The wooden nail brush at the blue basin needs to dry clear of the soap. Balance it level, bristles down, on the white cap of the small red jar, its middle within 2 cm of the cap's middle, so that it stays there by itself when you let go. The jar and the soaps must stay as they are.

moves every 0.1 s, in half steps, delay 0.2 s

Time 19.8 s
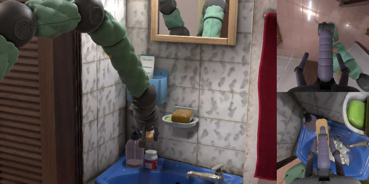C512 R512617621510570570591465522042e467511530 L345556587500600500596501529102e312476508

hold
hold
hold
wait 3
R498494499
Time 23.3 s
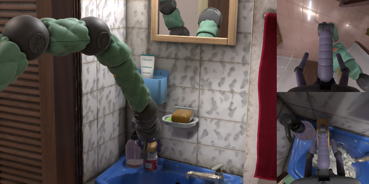C512 R514630634511570570591465520053e470526540 L345556587500600500596501529102e312476508

R488450433
R485454413500500500525
R482462398
R484472399500500500521
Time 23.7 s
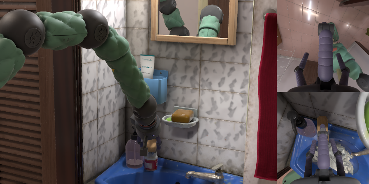C512 R513623625512570570591465520064e468517533 L345556587500600500596501529102e312476508

R484480415
R490486441
R493492468
hold
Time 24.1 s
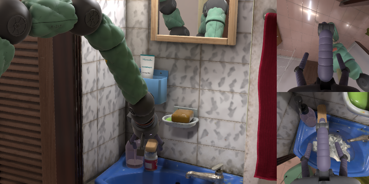C512 R511620611512570570591464520085e465511524 L345556587500600500596501529102e313476508

hold
hold
hold
hold
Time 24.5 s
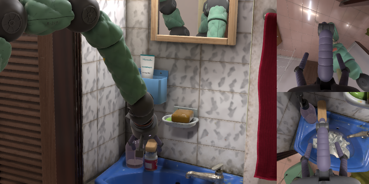C512 R510620609512570570591465520085e465510524 L345556587500600500596501529102e313476508

hold
hold
hold
hold
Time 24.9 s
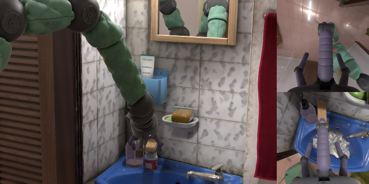C512 R510619609512570570591465520085e465510524 L345556587500600500596500529102e313476508

hold
hold
hold
hold
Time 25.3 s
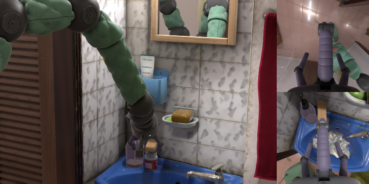C512 R510620609512570570591465520085e465510524 L345556587500600500596501529102e313476508

done
